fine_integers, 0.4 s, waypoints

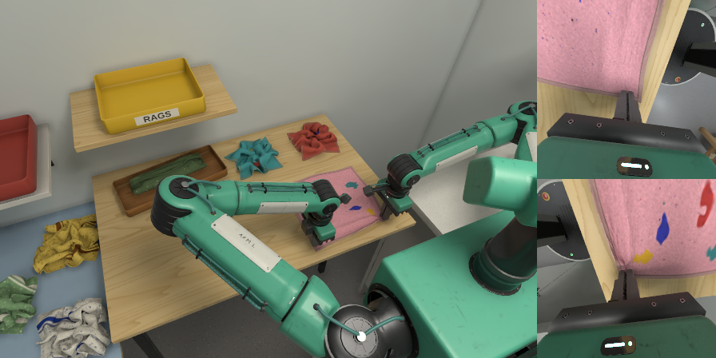R 413 -141 14, 1 0 -100, 100 1 1, 3. L 410 110 14, 0 0 -100, -100 -1 0, 1. Base. Camera -59 458 921, 62 -26 -74, -38 -92 1
41271,-14066,1371,22032,22336,115,274,41014,10969,1387,22275,-22105,-18,144,0,0,0

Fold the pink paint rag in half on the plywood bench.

41278,-14106,1198,22161,22225,120,472,41110,10987,1729,22271,-22145,-61,3800,7,18,0
